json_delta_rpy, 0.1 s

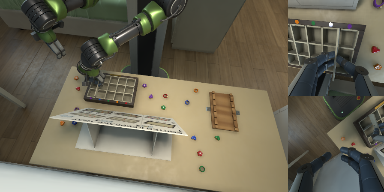R 323 -379 173, 0 0 -100, 54 84 0, 22, tips 0 -20 146, 12 19 146, -12 19 146. L 388 -199 60, -6 13 -99, -3 -99 -12, 0, tips 0 7 145, 12 -8 146, -12 -8 146. Base. Camera 797 56 730, -48 -3 -88, -11 99 3

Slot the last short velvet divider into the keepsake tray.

{"left": {"position": {"x": -0.2, "y": -0.2, "z": -1.9}}}
